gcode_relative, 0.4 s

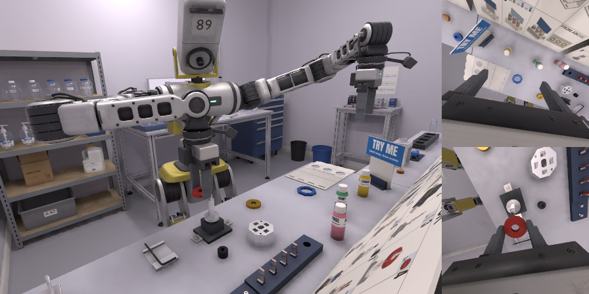R 369 -149 133, 0 0 -100, 100 6 0, 45. L 460 341 281, 0 0 -100, 34 -94 0, 110. Base. Camera 860 -354 394, -84 45 -28, 48 87 -4

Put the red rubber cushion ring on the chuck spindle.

T1 G91 G1 X-1.1 Y13.0 Z-3.9 A-0.4 B0.2 C0.0 S42.8
